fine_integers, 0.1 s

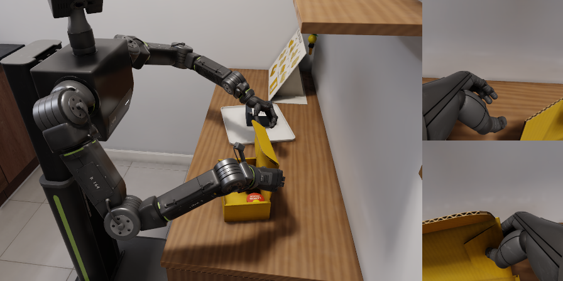R 595 -73 159, 12 80 -59, 99 -14 0, 0, tips 10 34 102, 17 46 104, 3 48 106, -10 51 101, -23 43 91. L 580 197 160, 19 -68 -71, -96 -27 0, 32, tips 13 -17 104, 17 -61 106, 3 -61 105, -11 -61 102, -23 -65 92. Base. Camera 526 -858 801, -12 82 -56, 99 13 -2
59521,-7318,15863,-17864,-15519,-9170,36,1034,3413,10193,1666,4643,10444,275,4777,10601,-1049,5056,10137,-2305,4348,9145,57969,19705,15952,20260,-15278,8384,3187,1265,-1670,10415,1738,-6127,10554,338,-6108,10517,-1061,-6108,10218,-2326,-6453,9223,0,0,0

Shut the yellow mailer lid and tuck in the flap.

59520,-7326,15778,-17935,-15483,-9163,0,1385,6030,8846,1626,2699,9439,371,3425,9872,-954,4080,9652,-2281,4296,9153,54817,17800,16117,21022,-13938,9306,2359,1265,-1970,10415,1738,-5727,10554,338,-5808,10517,-1062,-5803,10218,-2326,-6353,9123,2,-1,1
